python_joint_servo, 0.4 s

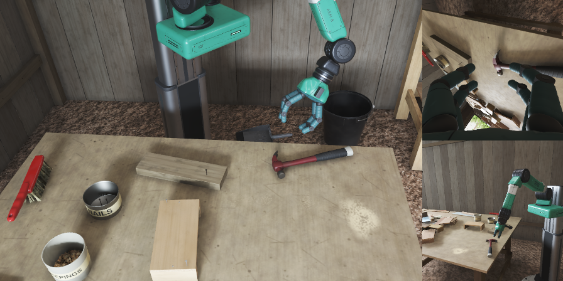R joints -19 61 92 -43 55 0, 543 21 122, -7 -61 -79, 58 62 -53, 60, tips 18 -38 147, 18 38 146, -18 38 146, -18 -38 146. Torso joints 862. Camera 1239 -734 896, -65 42 -64, 59 81 -7
arm.servo_j([-0.335, 1.057, 1.605, -0.748, 0.955, -0.007])
arm.gripper.move(0.060)
arm.move_thumb(0.018, -0.038, 0.147)
arm.move_index(0.018, 0.038, 0.146)
arm.move_middle(-0.018, 0.038, 0.146)
arm.move_ring(-0.018, -0.038, 0.146)
torso.move(0.862)

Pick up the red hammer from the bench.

arm.servo_j([-0.294, 1.110, 1.462, -0.525, 0.903, 0.203])
arm.move_thumb(0.018, -0.039, 0.147)
